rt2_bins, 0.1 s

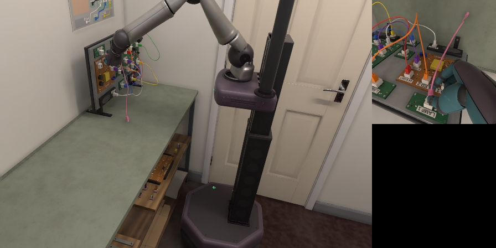R 696 0 1207, 76 -65 -7, -12 -3 -99, 0, tips 12 36 124, 17 58 125, 7 45 63, -11 43 56, -22 42 51. Base. Camera 119 1258 1667, 11 -84 -53, -98 -17 7

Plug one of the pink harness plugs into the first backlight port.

0 128 128 128 128 128 128 255 128 128 128 128 128 128 128 128 128 128 128 128 128 128 128 128 128 128
